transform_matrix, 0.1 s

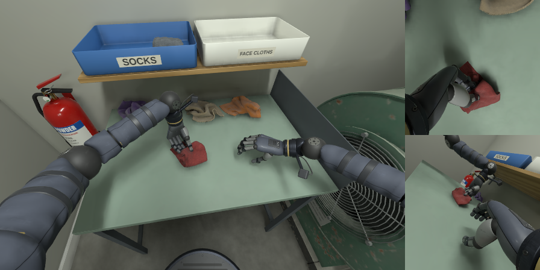R 497 -178 853, 16 47 -87, 28 82 50, 56, tips 15 11 124, 21 82 125, 4 82 125, -12 83 122, -27 85 109. L 545 57 839, -55 -46 -70, -54 -45 72, 5, tips 15 -29 125, 22 -51 126, 3 -49 126, -12 -46 121, -28 -49 109. Base. Head 0 49. Camera 128 0 1399, 66 0 -75, 0 -100 0
right matrix: -0.945 0.284 0.165 0.497 0.328 0.818 0.472 -0.178 -0.001 0.500 -0.866 0.853; gripper: 0.056; thumb: 0.015 0.011 0.124; index: 0.021 0.082 0.125; middle: 0.004 0.082 0.125; ring: -0.012 0.083 0.122; little: -0.027 0.085 0.109
left matrix: 0.640 -0.536 -0.550 0.545 -0.768 -0.446 -0.459 0.057 0.001 0.717 -0.697 0.839; gripper: 0.005; thumb: 0.015 -0.029 0.125; index: 0.022 -0.051 0.126; middle: 0.003 -0.049 0.126; ring: -0.012 -0.046 0.121; little: -0.028 -0.049 0.109
base: 0.000 0.000 0.000
head: 0.000 0.849

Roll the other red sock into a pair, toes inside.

right thumb: 0.015 0.012 0.124; middle: 0.004 0.083 0.125
left matrix: 0.652 -0.533 -0.540 0.546 -0.758 -0.457 -0.465 0.058 0.001 0.712 -0.702 0.838; gripper: 0.000; thumb: 0.020 -0.073 0.104; index: 0.018 -0.027 0.114; middle: 0.005 -0.037 0.119; ring: -0.011 -0.043 0.120
head: 0.002 0.846
